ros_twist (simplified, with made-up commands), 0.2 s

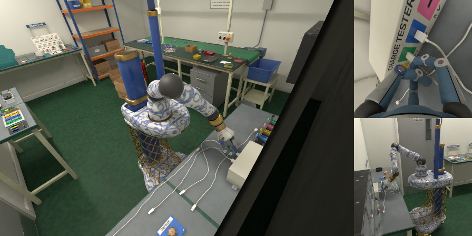R 551 86 58, 69 -3 -72, -71 12 -69, 15, tips 0 29 103, 8 5 139, -6 6 138. Base. Camera 724 -497 759, -56 54 -63, 73 68 -7

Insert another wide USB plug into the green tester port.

twist: {linear: {x: 0.019, y: 0.001, z: 0.007}, angular: {x: -0.01, y: -0.21, z: 0.00}}
gripper: {position: 0.002}
thumb: {thumb_x: 0.000, thumb_y: 0.000, thumb_z: 0.000}
index: {index_x: 0.000, index_y: 0.000, index_z: 0.000}
middle: {middle_x: 0.000, middle_y: 0.000, middle_z: 0.000}
cmd_vel: {linear: {x: -0.002, y: 0.000}, angular: {z: 0.00}}
